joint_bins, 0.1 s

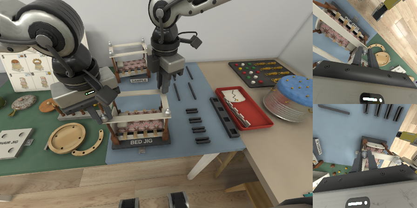R joints 128 17 -127 100 -55 65 128, 422 -64 174, 0 0 -100, -91 -41 0, 17. L joints 114 38 -104 126 -73 81 -67, 323 108 175, 0 0 -100, -47 88 0, 17. Torso joints 373. Base. Head -6 49. Camera 118 -9 444, 66 -7 -75, -11 -99 0

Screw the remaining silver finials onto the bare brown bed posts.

131 125 124 128 133 125 154 0 125 129 131 128 127 131 100 0 128 128 128 128 128 128
